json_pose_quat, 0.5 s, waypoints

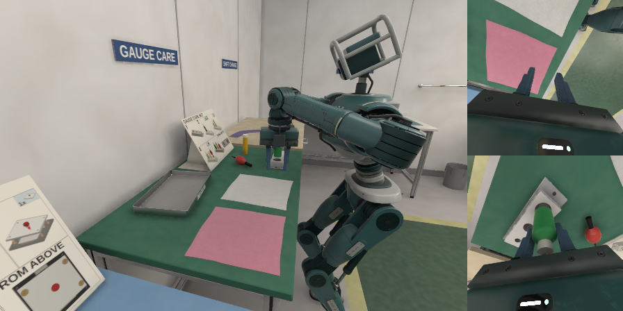R 335 -185 963, 12 -12 -99, 71 70 0, 41. L 360 331 1051, 1 0 -100, -100 0 -1, 41. Base. Camera 398 1014 1324, 14 -93 -33, -99 -14 -1
{"right": {"position": [0.335, -0.185, 0.963], "rotation": [0.079, 0.386, 0.919, -0.031], "gripper": 0.041}, "left": {"position": [0.360, 0.331, 1.051], "rotation": [0.001, -0.706, 0.708, -0.004], "gripper": 0.041}, "base": [0.000, 0.000, 0.000]}

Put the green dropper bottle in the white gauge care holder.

{"right": {"position": [0.335, -0.186, 0.957], "rotation": [0.078, 0.385, 0.919, -0.031], "gripper": 0.031}, "left": {"position": [0.360, 0.330, 1.051], "rotation": [0.000, -0.705, 0.709, -0.004]}}
